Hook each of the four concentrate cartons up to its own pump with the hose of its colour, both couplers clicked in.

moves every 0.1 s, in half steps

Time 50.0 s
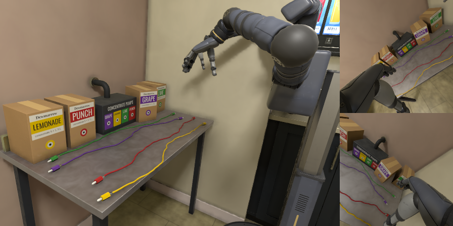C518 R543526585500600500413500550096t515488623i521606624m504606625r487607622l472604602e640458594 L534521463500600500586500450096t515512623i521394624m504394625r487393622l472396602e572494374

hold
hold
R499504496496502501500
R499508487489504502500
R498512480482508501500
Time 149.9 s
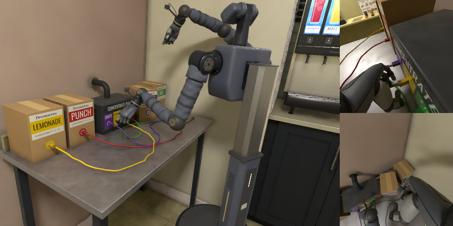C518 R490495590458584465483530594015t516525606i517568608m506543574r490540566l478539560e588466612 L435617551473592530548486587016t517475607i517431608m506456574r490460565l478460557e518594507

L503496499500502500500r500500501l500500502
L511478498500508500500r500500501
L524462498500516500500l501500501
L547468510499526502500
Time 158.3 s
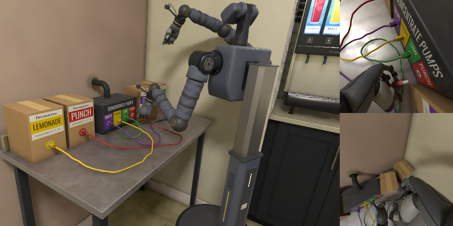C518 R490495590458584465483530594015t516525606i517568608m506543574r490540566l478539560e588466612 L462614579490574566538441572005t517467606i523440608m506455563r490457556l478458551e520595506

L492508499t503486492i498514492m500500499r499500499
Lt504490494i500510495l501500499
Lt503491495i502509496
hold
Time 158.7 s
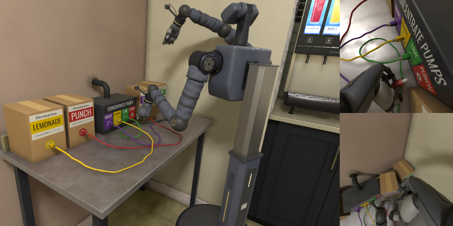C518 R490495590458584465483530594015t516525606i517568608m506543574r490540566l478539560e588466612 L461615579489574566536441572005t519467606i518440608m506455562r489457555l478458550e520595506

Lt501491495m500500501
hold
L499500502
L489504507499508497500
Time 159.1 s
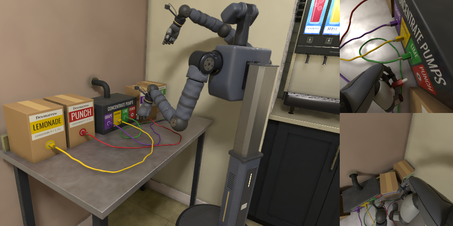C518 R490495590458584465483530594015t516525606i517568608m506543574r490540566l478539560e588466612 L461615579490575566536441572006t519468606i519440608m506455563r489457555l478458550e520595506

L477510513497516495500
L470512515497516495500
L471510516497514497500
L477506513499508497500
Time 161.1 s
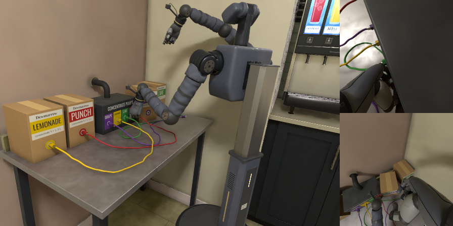C518 R491495589458584465482530594015t516525606i517568608m506543574r490540566l478539560e588466612 L449617586499577563538442572004t516466605i518440608m506455563r490457556l478458551e508590516

hold
L494498504t503485493i503517490
L500498500t501495497i501507497
L503500499t500501500i499500500
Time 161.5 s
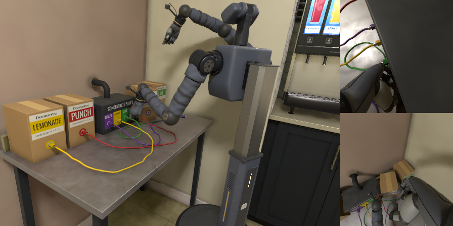C518 R490495590458584465483530594015t516525606i517568608m506543574r490540566l478539560e588466612 L449617586499577564538441572005t516466606i518439608m506455563r490457556l478458551e509590515

L503500499t499502501i499499500
L504500499500500500500t500503500i500498500
L510500497501498503500t500504501i500497500
L520500490504494508500t500508501i499494499m500501505r500502503l501502502
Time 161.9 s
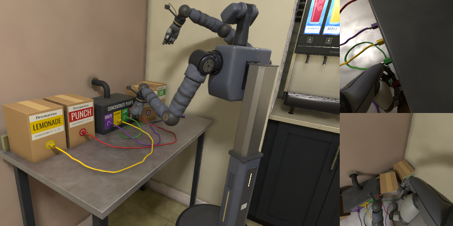C518 R490495590458584465483530594015t516525606i517568608m506543574r490540566l478539560e588466612 L450617585497576564538441572010t517469606i518435608m506455563r490457556l478458551e510591515

L528500486507492511500t500508501m500502507r500501503l500501503
L524500491506494508500t499509501m500502507r500502506l500501504
L514498496t499505500m500500506r500500504
Lt500499499m500500504r500500502l502502504
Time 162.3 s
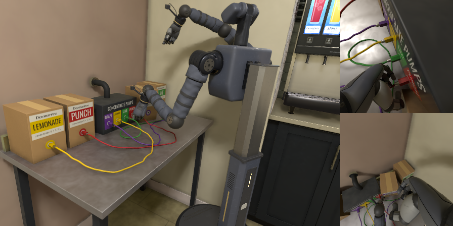C518 R491495590458584465483530594015t516525606i517568608m506543574r490540566l478539560e588466612 L454617584491574567538441571019t517478607i517431607m506456572r490459562l478460555e515593511

L500502500i500501500m500500503r500500502
Ll501501503
Lt500499500r500500502
Lr500500502
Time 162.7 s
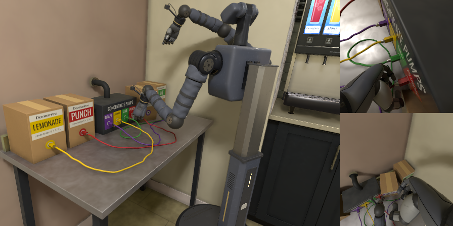C518 R490495590458584465483530594015t516525606i517568608m506543574r490540566l478539560e588466612 L453617584491574566538441571016t517475606i517432607m506457574r490459564l479461559e515593511

Ll500500501
hold
Lr500501501
L500500500
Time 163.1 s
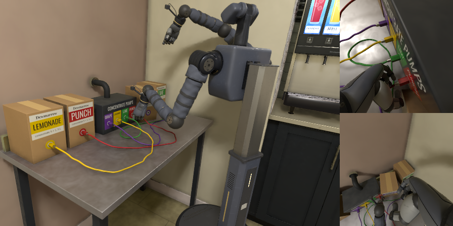C518 R490495590458584465483530594015t516525606i517568608m506543574r490540566l478539560e588466612 L454617584491574566538441571016t517475606i517432607m506457574r490460566l479461560e515593511

hold
L503498499
hold
L504488499500504500500
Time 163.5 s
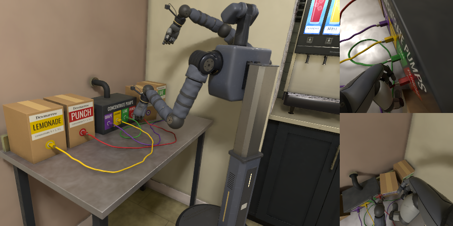C518 R490495590458584465483530594015t516525606i517568608m506543574r490540566l478539560e588466612 L454617583491574566538441571016t517475606i517432607m506457574r490460566l479461560e515593510

L514468496499512502500
L526458498499522504500
L539468505498530506500e491496476
L544478513499534510500
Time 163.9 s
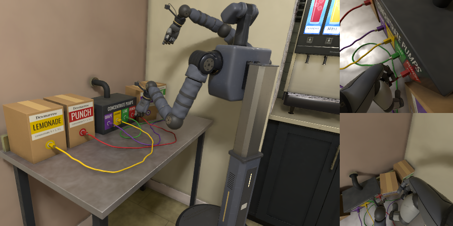C518 R490495590458584465482530594015t516525606i517568608m506543574r490540566l478539560e588466612 L461609584500575566553444564016t517475606i517432607m506457574r490460566l479461560e514593507

L546482520500536513500
L547486522502536513500
L548488527504536514500
L548492527504534514500
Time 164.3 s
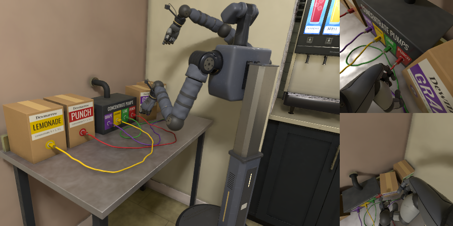C518 R490495590458584465483530594015t516525606i517568608m506543574r490540566l478539560e588466612 L470607588509575566571449548016t517475606i517432607m506457574r490460566l479461560e515593503

L548492527502534513500
L547496529502534513500e493496483
L547498531504534514500
L547502529504536514500
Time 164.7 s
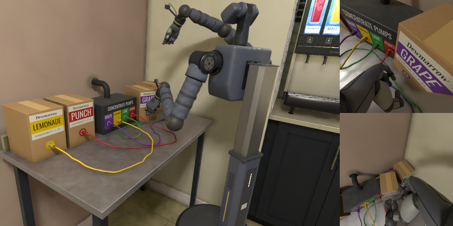C518 R490495590458584465483530594015t516525606i517568608m506543574r490540566l478539560e588466612 L482606595519575563587458524016t517475606i517432607m506457574r490460566l479461560e514592499

L549504529504536514500
L549506531504534514500
L547508531502534513500
L547512531501534515500
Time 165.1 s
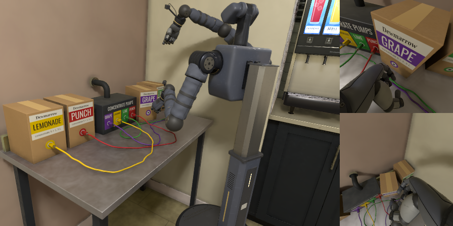C518 R490495590458584465483530594015t516525606i517568608m506543574r490540566l478539560e588466612 L493608602527577558595467500016t517475606i517432607m506457574r490460566l479461560e513592498

L549514531501534515500e487496500
L549516531501534515500e486496504
L546518532501534515500e489498507
L548518533501534515500e492498512
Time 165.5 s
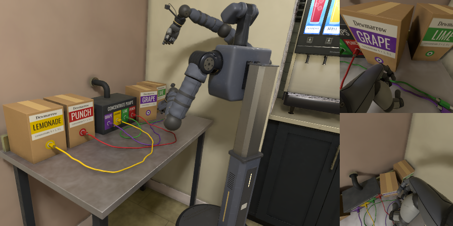C518 R490495590458584465483530594015t516525606i517568608m506543574r490540566l478539560e588466612 L504612609532580551594479475016t517475606i517432607m506457574r490460566l479461560e511591499

L548516533501534515500e493498515
L548516533501534515500e492498518
L548516533501532515500e490498524
L547514535501532515500
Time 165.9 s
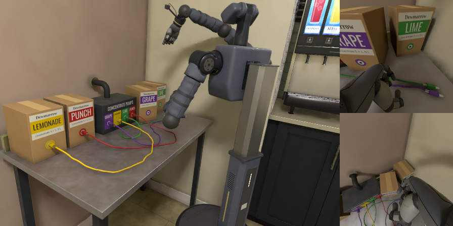C518 R490495590458584465483530594015t516525606i517568608m506543574r490540566l478539560e588466612 L514615616534584543587490452016t517475606i517432607m506457574r490460566l479461560e509591503

L547512537499534515500
L547510537499536515500
L547508537501534515500
L549508538502534513500
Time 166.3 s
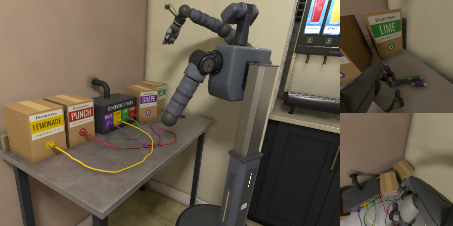C518 R490495590458584465483530594015t516525606i517568608m506543574r490540566l478539560e588466612 L524618624534587534572499431016t517475606i517432607m506457574r490460566l479461560e507590511

L548508539502534513500
L546508539502534513500
L546508539502534513500
L541508535502530511500e489486545
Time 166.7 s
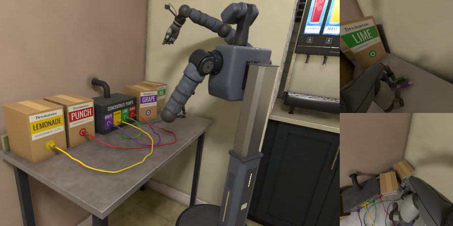C518 R490495590458584465483530594015t516525606i517568608m506543574r490540566l478539560e588466612 L535620632533591527552506415016t517475606i517432607m506457574r490460566l479461560e506588520

L531512527501524509500
L520512517500516506500
L510508508501508503500
L504502501
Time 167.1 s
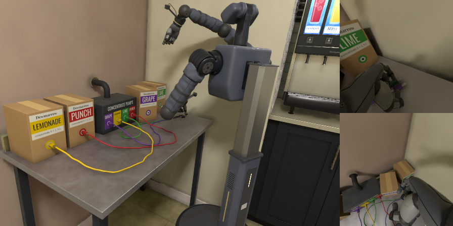C518 R490495590458584465483530594015t516525606i517568608m506543574r490540566l478539560e588466612 L538622635532592524542509410016t517475606i517432607m506457574r490460566l479461560e505587526

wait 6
L500500500
hold
hold
L520508511495502496500
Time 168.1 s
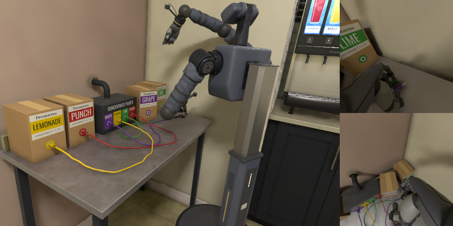C518 R490495590458584465483530594015t516525606i517568608m506543574r490540566l478539560e588466612 L538622635532592524542509410016t517475606i517432607m506457574r490460566l479461560e505587526

L539516522491502490500
L541522522491502490500
L532526517494502494500
L516530510
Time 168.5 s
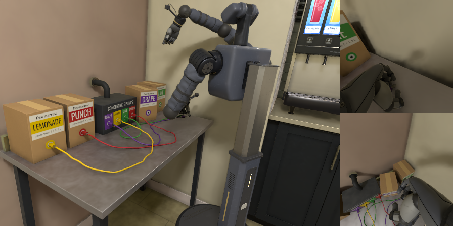C518 R490495590458584465483530594015t516525606i517568608m506543574r490540566l478539560e588466612 L546627639538591518541501409016t517475606i517432607m506457574r490460566l479461560e510587532

L502532501
L489522496
L477518492
L469518492
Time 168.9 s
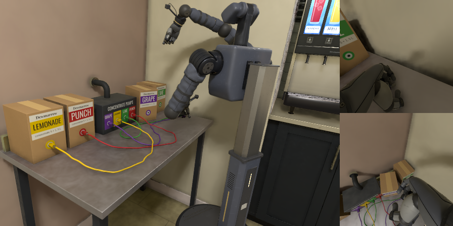C518 R491495589458584465482530594015t516525606i517568608m506543574r490540566l478539560e588466612 L546629640537591519541502409016t517475606i517432607m506457574r489460566l479461560e510587532

L467516493r501499501
L468516489495498496500
L467516487
L469518485
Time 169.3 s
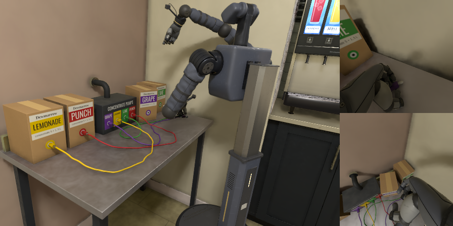C518 R491495590458584465483530594015t516525606i517568608m506543574r490540566l478539560e588466612 L539629638537591518541502409015t517475606i517433607m506457574r490460566l479461560e506586530

L473518487
L480516489i499498501
hold
hold
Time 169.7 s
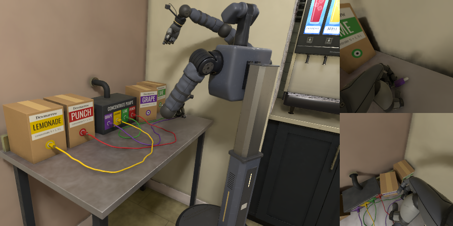C518 R491495589458584465482530594015t516525606i517568608m506543574r490540566l478539560e588466612 L536629637537591519541502409015t517475606i518432607m506457574r491459567l479461560e504586528

L496516494497500497500
Li498498501
hold
Li498498501
L488512492
